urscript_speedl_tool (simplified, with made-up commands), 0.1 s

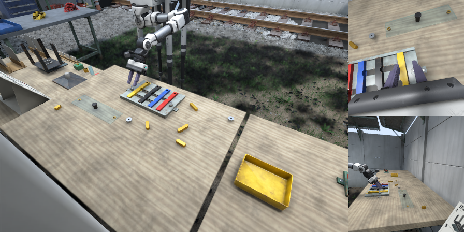R -241 538 828, -34 77 -53, -84 0 54, 34. Base. Camera 615, 0 70 72, 100 0 0

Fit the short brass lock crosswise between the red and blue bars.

speedl(in_tool([0.152, 0.147, 0.111, 0.06, 0.04, -0.07]), a=5)
rq_move(158)
set_base([0.000, 0.000, 0.00])
